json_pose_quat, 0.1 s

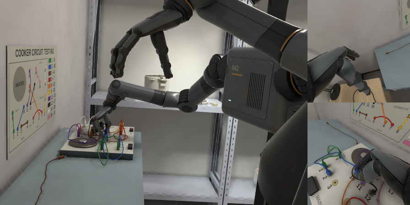R 455 -537 62, -15 40 -90, 98 17 -9, 0, tips 12 38 123, 24 55 125, 6 44 67, -13 41 59. L 546 184 416, 0 0 -100, -100 0 0, 96, tips 17 13 122, 29 -106 123, 6 -107 125, -18 -107 121. Base. Camera 769 811 468, -37 -91 -17, -93 36 8
{"right": {"position": [0.455, -0.537, 0.062], "rotation": [0.192, -0.637, -0.739, -0.107], "gripper": 0.000, "thumb": [0.012, 0.038, 0.123], "index": [0.024, 0.055, 0.125], "middle": [0.006, 0.044, 0.067], "ring": [-0.013, 0.041, 0.059]}, "left": {"position": [0.546, 0.184, 0.416], "rotation": [0.000, 0.707, -0.707, 0.000], "gripper": 0.096, "thumb": [0.017, 0.013, 0.122], "index": [0.029, -0.106, 0.123], "middle": [0.006, -0.107, 0.125], "ring": [-0.018, -0.107, 0.121]}, "base": [0.000, 0.000, 0.000]}

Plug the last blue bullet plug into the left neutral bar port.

{"right": {"position": [0.456, -0.537, 0.062], "rotation": [0.192, -0.637, -0.739, -0.108], "thumb": [0.020, 0.063, 0.112], "index": [0.022, 0.029, 0.111], "middle": [0.006, 0.044, 0.064], "ring": [-0.013, 0.041, 0.058]}, "left": {"position": [0.547, 0.184, 0.416]}}
